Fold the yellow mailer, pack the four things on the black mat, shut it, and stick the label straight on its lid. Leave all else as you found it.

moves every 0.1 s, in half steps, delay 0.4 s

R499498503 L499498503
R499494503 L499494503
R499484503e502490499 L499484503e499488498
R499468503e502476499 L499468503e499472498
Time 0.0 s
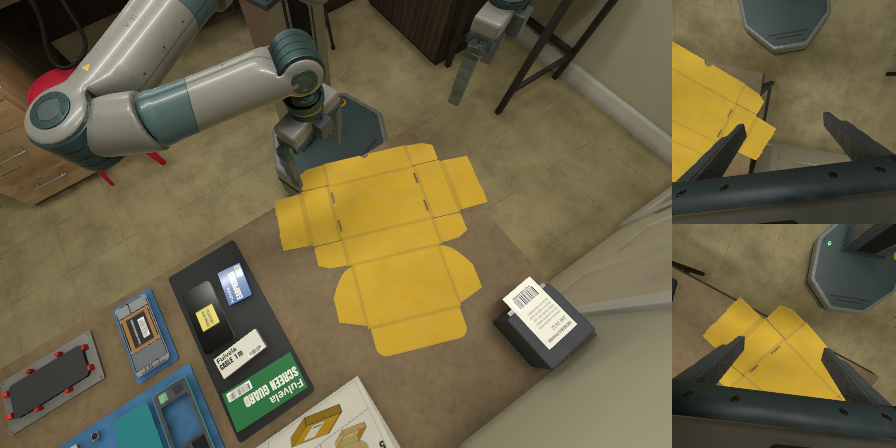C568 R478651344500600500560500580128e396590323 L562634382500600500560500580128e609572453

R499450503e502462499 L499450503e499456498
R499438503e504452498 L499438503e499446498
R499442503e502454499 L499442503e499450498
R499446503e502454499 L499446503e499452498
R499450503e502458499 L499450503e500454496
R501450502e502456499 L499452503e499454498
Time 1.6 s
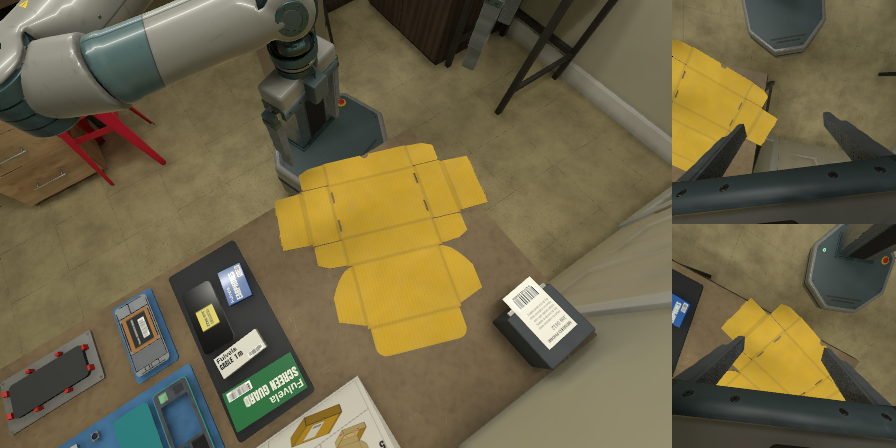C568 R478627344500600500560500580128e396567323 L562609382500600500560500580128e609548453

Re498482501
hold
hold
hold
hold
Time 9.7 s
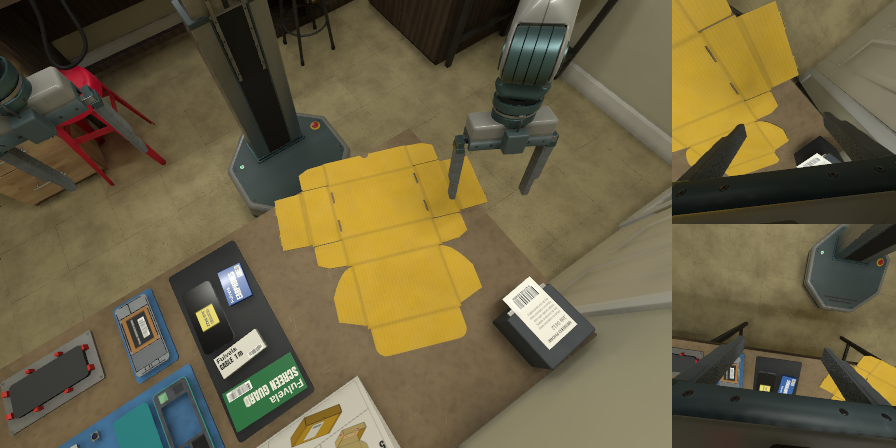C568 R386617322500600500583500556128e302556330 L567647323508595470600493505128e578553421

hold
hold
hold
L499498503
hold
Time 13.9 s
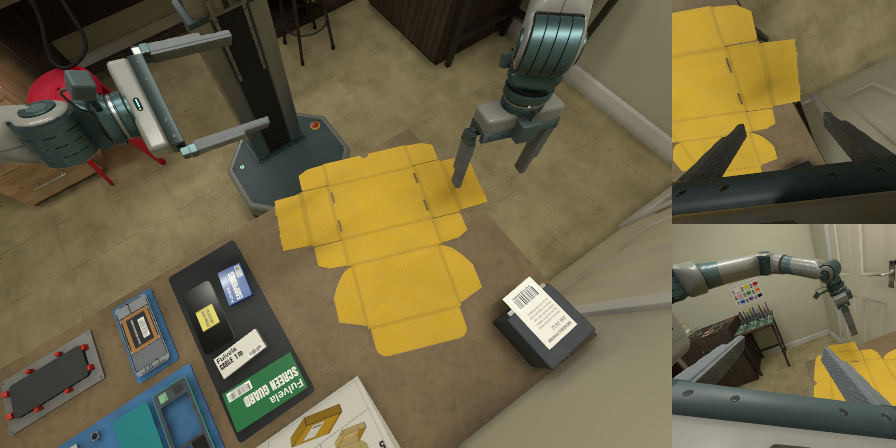C568 R460592344586517549534554423128e317576321 L569648331505598480597500524128e579550423

R579536370641566520500
R569552377640564521500e574514464
R560568389635564521500e577508462
R548584405631564521500e579502461
R537598422624564523500e580500463
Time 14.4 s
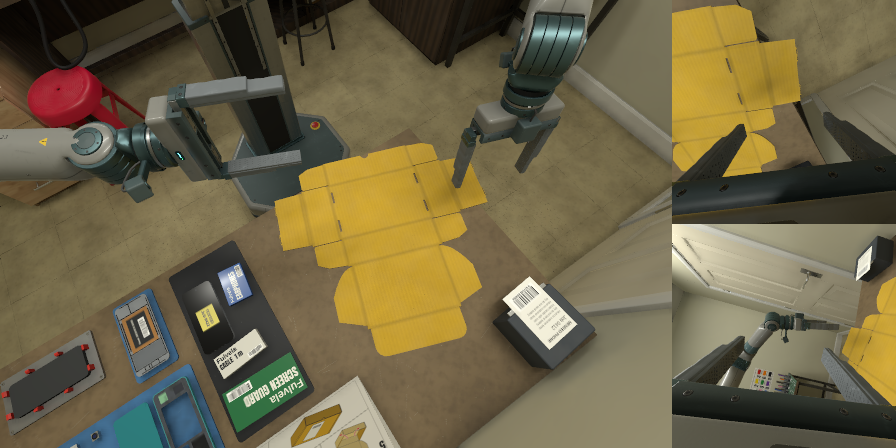C568 R479591319599502513498600497128e327582316 L569648331505598480597500524128e579550424

R525608443619564526500e580496463
R512612459613566527500e581492464
R499614478605566529500e577488466
R487612493595566532500e578484468
R476608506586566532500e577478469
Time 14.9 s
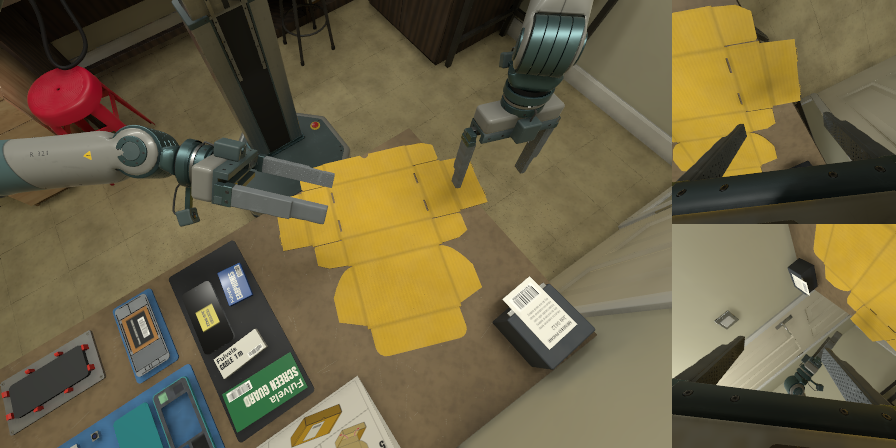C568 R491604298596521480503562578128e341585310 L569648331505598480597500524128e579550424

R466600517577564535500e574480473
R456590524568564536500e571476475
R448576531560562538500e567476477
R443566534553558537500e564474479
R439554534544556538500e560474481
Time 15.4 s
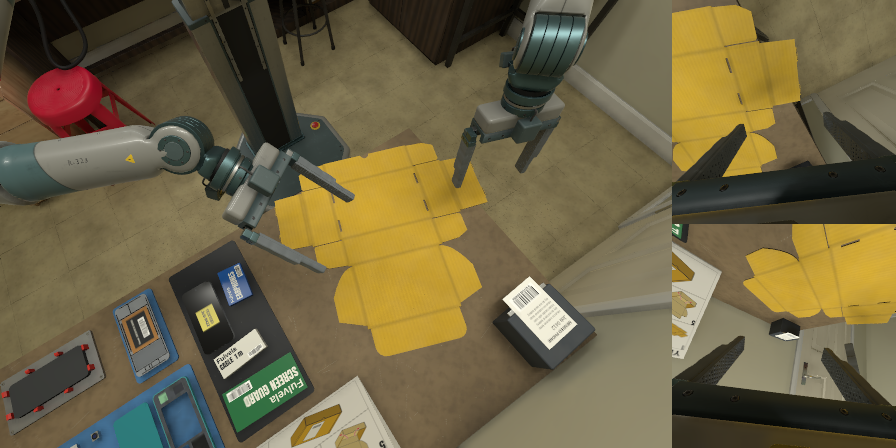C568 R491626292576557469538501593128e355583304 L569648331505598480597500524128e579550424

R439542534536552537500e557474482
R439532534531548535500e552480487
R442524532525542532500e549480489
R445516528519538531500e543482490
R450510525515534528500e539484492
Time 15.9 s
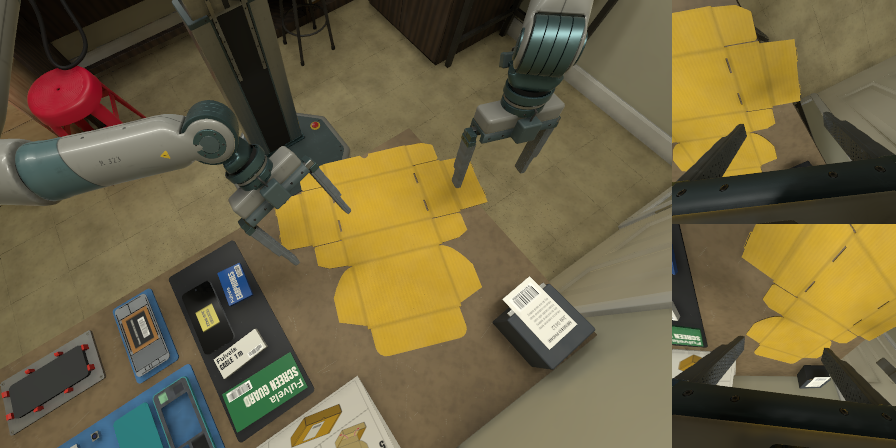C568 R482642297547584472574481565128e367579300 L569648331505598480597500524128e579550424

R454504521511530524500e533484493
R462500519507524521500e528484493
R468500516505518518500
R476498511502514512500
R483498507502508508500
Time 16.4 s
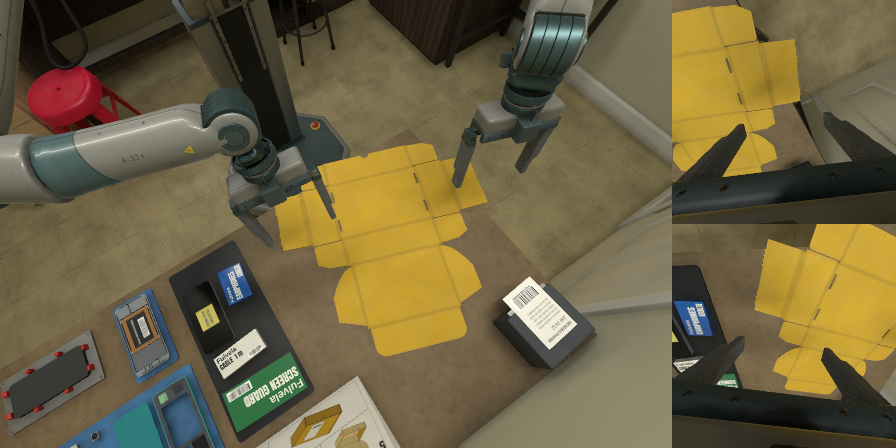C568 R471648303519595477592490537128e376575298 L569648331505598480597500524128e579550424

hold
R495498503501502502500
hold
R499498503
hold
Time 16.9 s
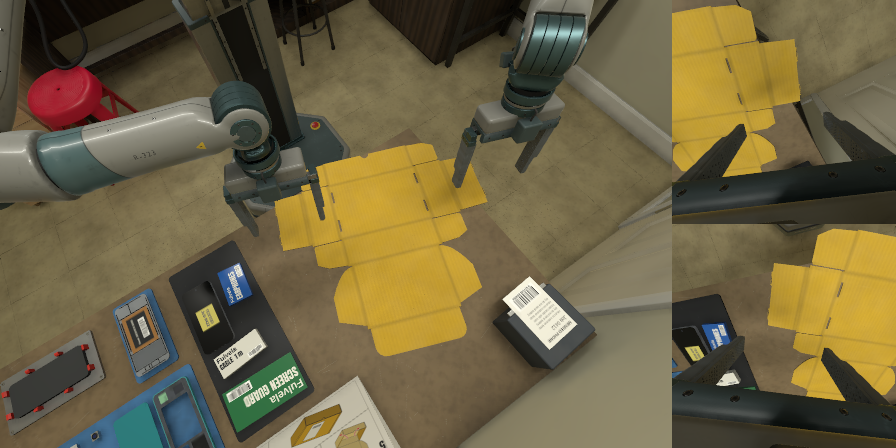C568 R465648305506598479597499525128e379573297 L569648331505598480597500524128e579550424

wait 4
R497496504
hold
hold
R498498501
hold
hold
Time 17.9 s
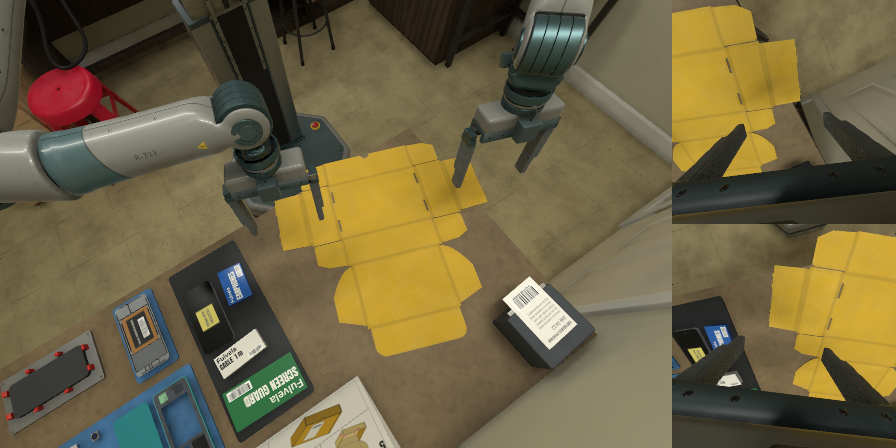C568 R465648306505598480597500524128e380573297 L569648331505598480597500524128e579550424

R501520490500500500468 L501520490500500500468
R505542479500500500460 L503542480500500500460
R506562469500500500460 L504562470500500500460
R508568466500498500460 L506568465500500500460
R506570465500500500465e509526509 L507568464499500498460
R507570467500500500460 L508568466499500498460
R507570467499500498468 L507568467499500498460
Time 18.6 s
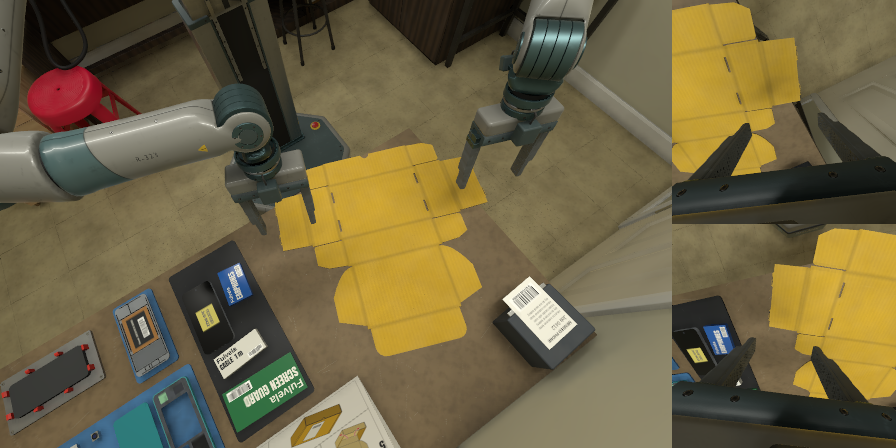C568 R465650304505598480597500523088e380574297 L569650330505598480597500524095e579552422

R507566467 L507566467499498498483e460550452
R504548477 L503548476
R501526486
hold
hold
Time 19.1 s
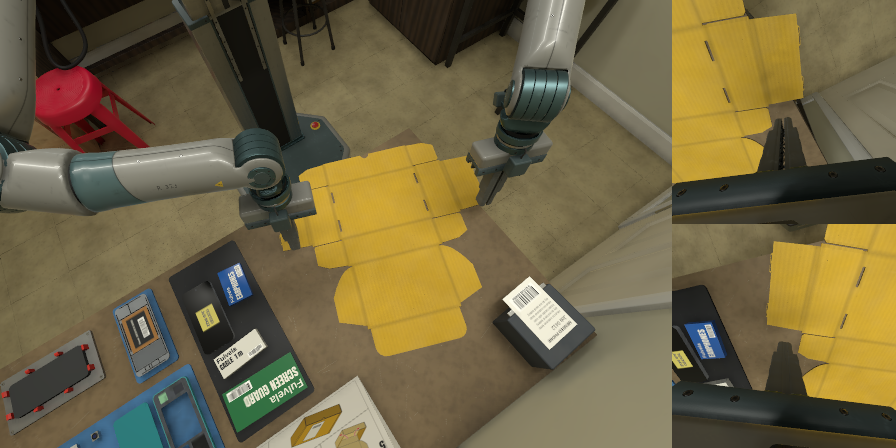C568 R467664297504598480597500524000e381579299 L571664323505598480597500523002e573562414

R499498503 L499498503
hold
R501502502 L501502502
R501514506 L499514507
R501530511500498500500 L501528513
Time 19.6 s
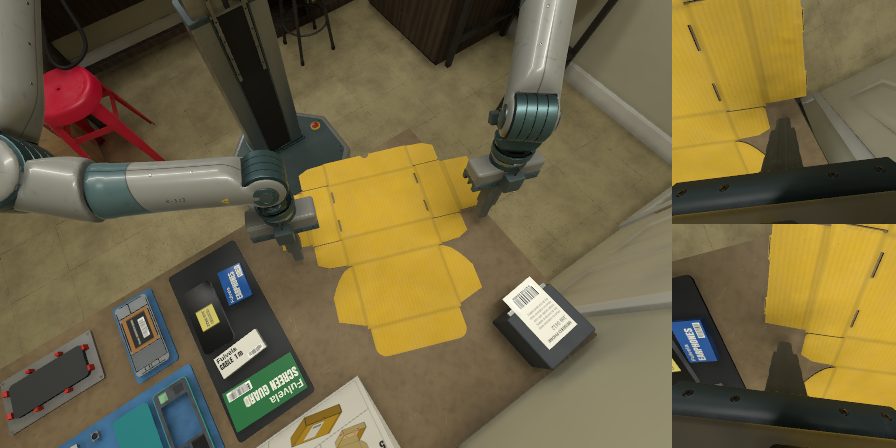C568 R467670294505598480597500524000e382582300 L572670320505598480597500524000e570566410

R501536513 L499536519
R501534513 L499534519
R500526512 L500526516
R497520511500498500500 L496518518500498500500
R494512510500490500500 L486512533500492500500
